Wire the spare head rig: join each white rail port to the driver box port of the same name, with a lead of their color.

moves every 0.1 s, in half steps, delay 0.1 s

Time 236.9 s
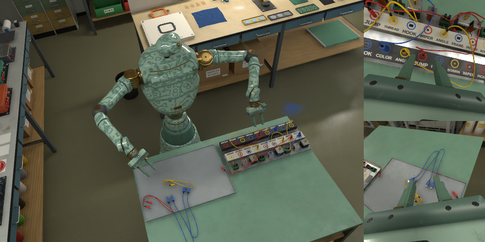C551 R424854447565557450438500421040e348819534 L588885541517582445404500471040e584825642

hold
hold
hold
L502508492500500500482
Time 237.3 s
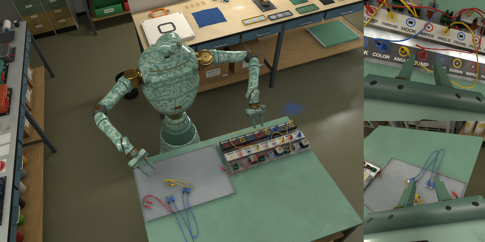C551 R424854447565557450438500421040e348819534 L588888541516582445404500471040e584825642

L506518486
L506526481
L507528480
L503532485
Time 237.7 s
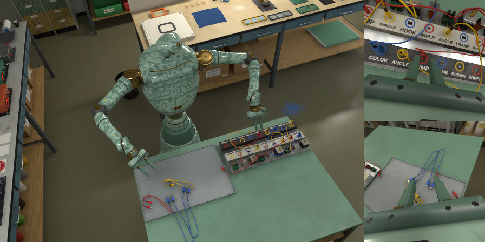C551 R424854447565557450438500421040e348819534 L589892538516582445404500471022e584828639

L502534492
L501532497
L500526500
L500514500
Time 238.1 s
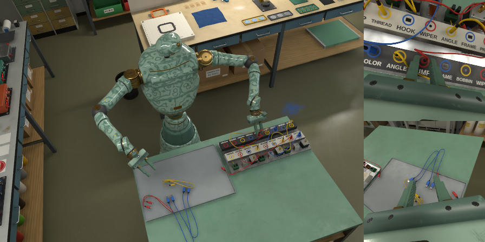C551 R424854447565557450438500421040e348819534 L590899536516582445404500471022e583831636

hold
hold
L499500503500502500500
hold
L500500500
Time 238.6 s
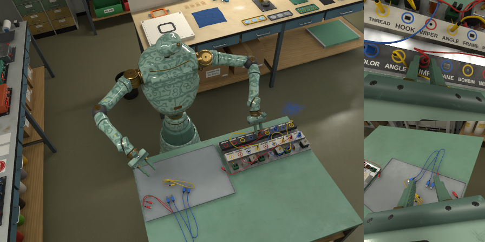C551 R424854447565557450438500421040e348819534 L589900536516582445404500472022e583832635

hold
L500498500500500500478
hold
hold
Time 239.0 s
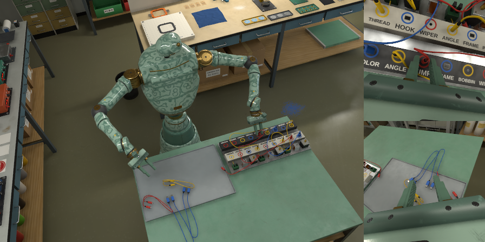C551 R424854447565557450438500421040e348819534 L590900536516582445404500472011e583832635

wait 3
L500496500
L500492500
L499488503
L499484503
L499480503
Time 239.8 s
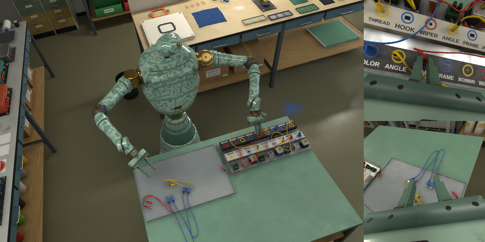C551 R424854447565557450438500421040e348819534 L590900536516583446404499472010e583832635

L499476503
L499476503
L499480503
hold
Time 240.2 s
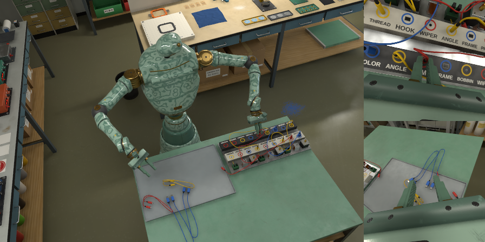C551 R424854447565557450439500421040e348819534 L590898536516582446404499472010e583831635

hold
hold
hold
L496500502
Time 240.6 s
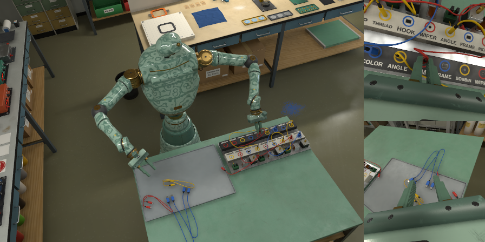C551 R424854447565557450439500421040e348819534 L590897536516582445404500472010e584831636

L496502502
hold
hold
hold
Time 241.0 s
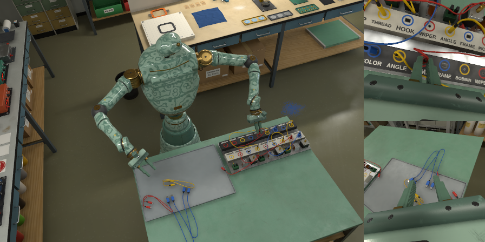C551 R424854447565557450438500421040e348819534 L589897537516582445404500472010e584831636

L500484500
L500466500
L499444498
L496428493497500499500
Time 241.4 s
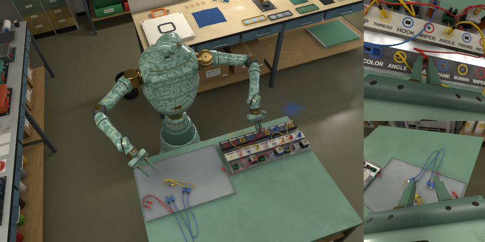C551 R424854447565557450438500421040e348819534 L589894536516582445404500472010e584830636

L492408477493504499500
L484394458484508500500
L478384439474512498500
L472378427465516498500
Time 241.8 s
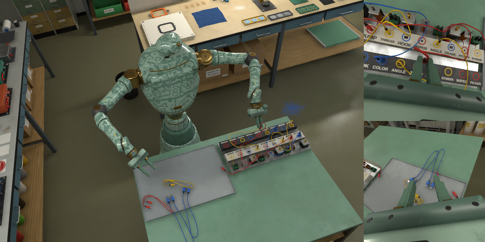C551 R424854447565557450438500421040e348819534 L588876532515579440403498474010e584826637

L469378421462518498500e500494470
L469378417460518497500e499496464
L469382417460516497500e497500456
L467382418460516497500
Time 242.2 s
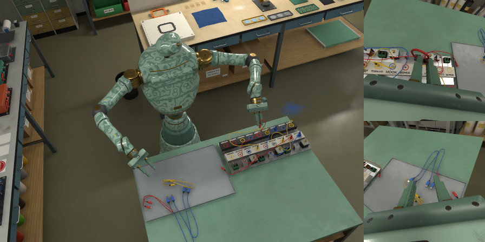C551 R424854447565557450438500421040e348819534 L582851516508561421401495487010e584825631

L468380420460514497500
L470378423460514494500
L472378431460512494500
L475382441463512495500
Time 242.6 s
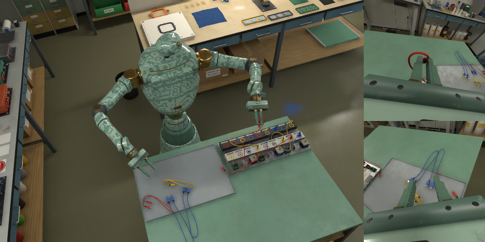C551 R424854447565557450438500421040e348819534 L575826498500536407400497499010e583826619

L482396458474508498500
L489412472486504499500
L493428483
L495442491497500499500
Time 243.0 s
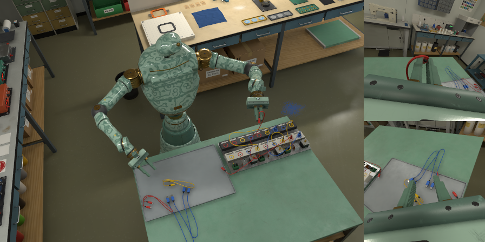C551 R424854447565557450438500421040e348819534 L571804488494518402400499506010e580824608

L497454495
L498460496
L499462498
L500462500
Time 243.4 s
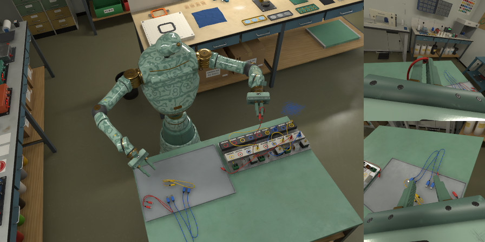C551 R424854447565557450438500421040e348819534 L571794487494517402400500506010e578820604

L501462502
L499462503
L498462501
L500462500
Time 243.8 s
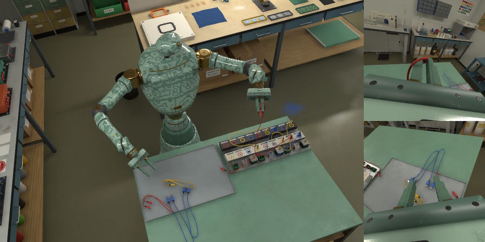C551 R424854447565557450438500421040e348819534 L571786487494517402400500506010e578817601

L501466502
L499472503
L499482503
hold
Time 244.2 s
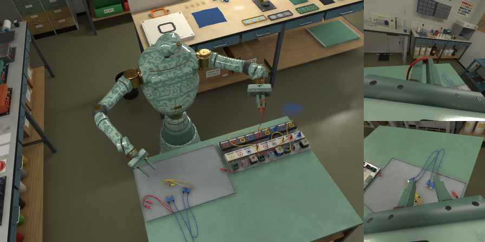C551 R424854447565557450438500421040e348819534 L570780487494517402400499506010e576813599

hold
hold
hold
hold
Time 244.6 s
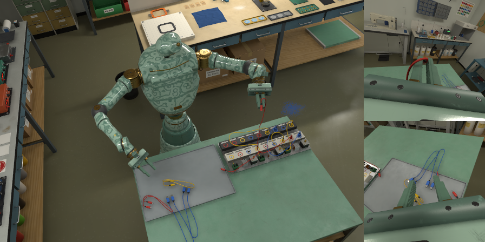C551 R424854447565557450438500421040e348819534 L571779487494517402400499506010e576813599

L501496502
hold
hold
hold
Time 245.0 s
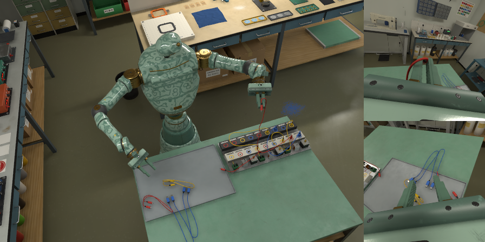C551 R424854447565557450438500421040e348819534 L571779487494517402400499506010e576813599

hold
hold
hold
hold
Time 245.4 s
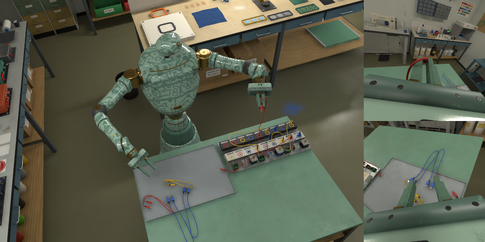C551 R424854447565557450438500421040e348819534 L571779487494517402400499506010e576813599

hold
hold
hold
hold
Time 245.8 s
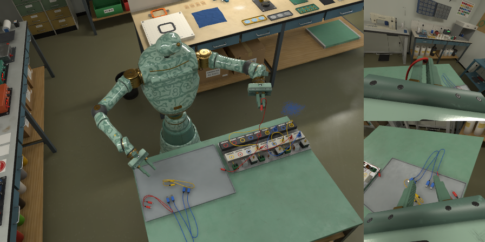C551 R424854447565557450438500421040e348819534 L571779487494517402400499506010e576813599

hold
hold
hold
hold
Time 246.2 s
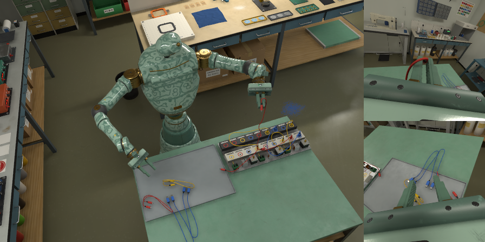C551 R424854447565557450438500421040e348819534 L571779487494517402400499506010e576813599

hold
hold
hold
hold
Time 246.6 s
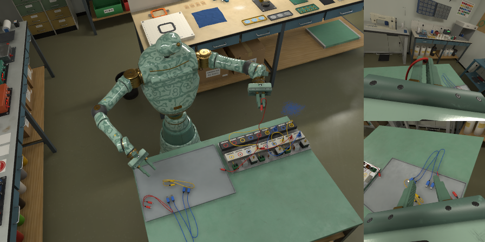C551 R424854447565557450438500421040e348819534 L571779487494517402400499506010e576813599

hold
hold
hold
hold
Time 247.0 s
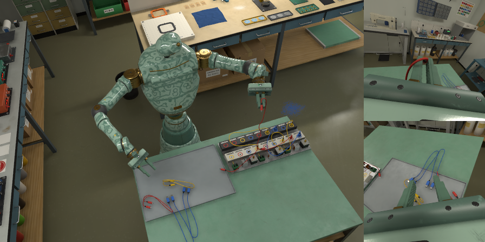C551 R424854447565557450438500421040e348819534 L571779487494517402400499506010e576813599

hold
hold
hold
L501488493500496500500
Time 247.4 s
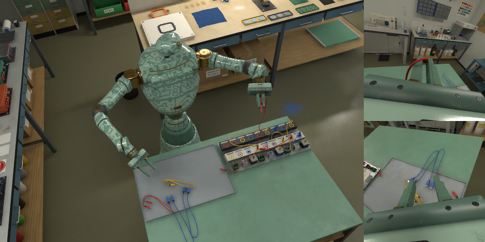C551 R424854447565557450438500421040e348819534 L571779487494517402400499506010e576813599

L499478482500490500500
L498470476499488498500
L500470475499486498500
L500468475500486500500e480470475
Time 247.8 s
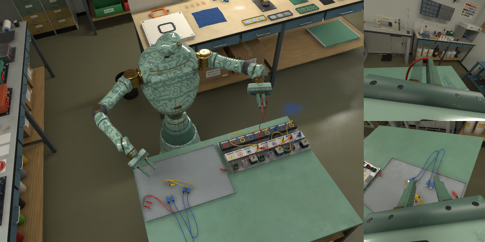C551 R424854447565557450438500421040e348819534 L571775483499517402400500501010e574810595

L500468475500488500500
L501468477500488500500
L500468475500486500500
L500468475499486498500
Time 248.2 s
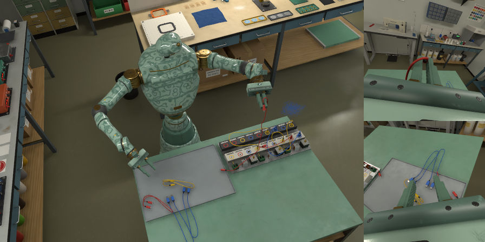C551 R424854447565557450438500421040e348819534 L571769478508518402400500492010e569804589

L500468475499488498500
L501468477500488500500
L501468477500486500500
L501468477499486498500
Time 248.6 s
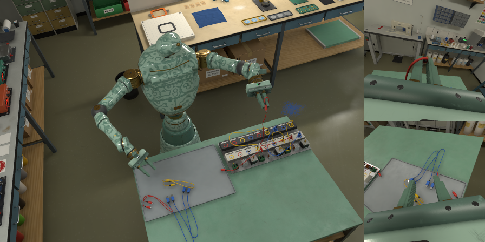C551 R424854447565557450438500421040e348819534 L571763472517518403401500483010e562798582

L500468475497486499500
L499470478498488501500
L499474482500490500500
L500484491499494498500
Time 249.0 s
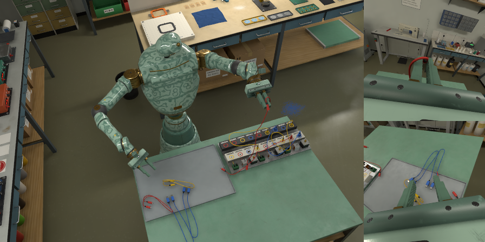C551 R424854447565557450438500421040e348819534 L572757467526517405404500474010e553791577

L502494499
hold
hold
hold
